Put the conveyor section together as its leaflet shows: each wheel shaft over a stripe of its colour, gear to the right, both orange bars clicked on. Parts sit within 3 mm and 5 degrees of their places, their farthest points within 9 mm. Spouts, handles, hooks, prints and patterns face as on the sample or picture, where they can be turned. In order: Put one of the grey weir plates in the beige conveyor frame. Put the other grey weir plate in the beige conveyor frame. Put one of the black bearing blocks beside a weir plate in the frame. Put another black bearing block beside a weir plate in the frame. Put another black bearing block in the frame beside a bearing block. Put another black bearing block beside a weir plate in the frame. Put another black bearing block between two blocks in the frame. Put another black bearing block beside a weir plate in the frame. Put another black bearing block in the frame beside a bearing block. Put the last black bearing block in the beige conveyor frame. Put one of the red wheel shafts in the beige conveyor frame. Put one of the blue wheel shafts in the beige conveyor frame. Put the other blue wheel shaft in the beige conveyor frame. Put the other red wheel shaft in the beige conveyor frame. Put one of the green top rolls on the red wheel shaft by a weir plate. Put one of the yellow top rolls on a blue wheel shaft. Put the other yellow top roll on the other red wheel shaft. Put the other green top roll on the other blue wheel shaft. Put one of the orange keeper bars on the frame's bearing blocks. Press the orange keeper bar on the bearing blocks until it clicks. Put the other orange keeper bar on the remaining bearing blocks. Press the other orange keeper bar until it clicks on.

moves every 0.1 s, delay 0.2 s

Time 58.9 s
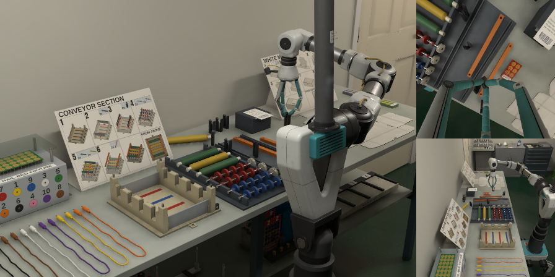C523 R577711813501600501571499571006t500488699i505503697m491506699e654660772

R449499430499492500500
R449499430499492500500
R449499430499491500500
R449499430499491500500
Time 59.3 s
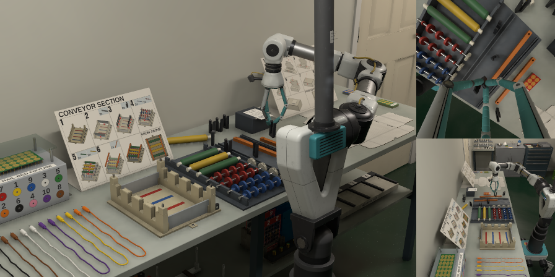C523 R560711791501600501564499577006t500488699i505503697m491506699e647659776

R449499430499491500500
R449499430499492501500
R450499430499492501500
R450499430499491501500
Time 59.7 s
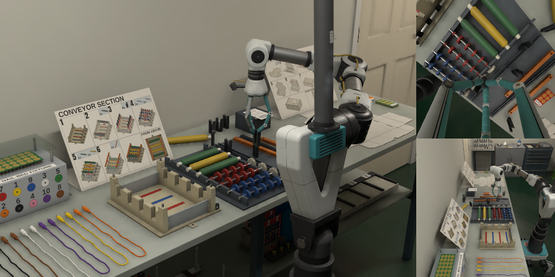C523 R543711768501600501556499583006t500488699i505503697m491506699e630657780

R450499430500491500500
R449499430500491500500
R449499430500492500500
R449499430499492501500
